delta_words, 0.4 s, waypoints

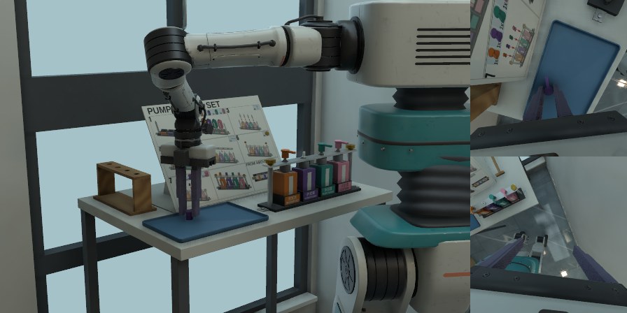R 575 44 1565, 0 100 0, 99 0 12, 128. L -115 438 1429, 0 100 0, 92 -1 -40, 24. Base. Camera 465, 0 21 98, 100 0 0

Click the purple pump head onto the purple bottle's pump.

L up 10 tipaway 0 close 24
